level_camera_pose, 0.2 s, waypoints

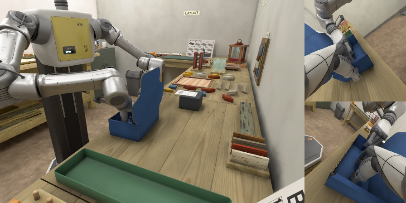R -94 392 677, 2 100 5, 37 -5 93, 16, tips 16 31 123, 16 80 128, 7 47 80, -11 44 72. L -40 365 809, -4 99 -11, 39 12 91, 0, tips 18 -40 120, 19 -61 122, 7 -51 67, -11 -46 61. Base. Camera 407, 0 37 93, 100 0 0
R477598419502600505537495593016t500500500i500500500m500500500r500500500 L490591452496599489539512591000t500500500i500500500m500500500r500500500 B500500500

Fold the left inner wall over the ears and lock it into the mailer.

R477587419502600505537495593017t500500499i500497498r500500499 L490595452495599489539512591000t503475490i505521486m500502502
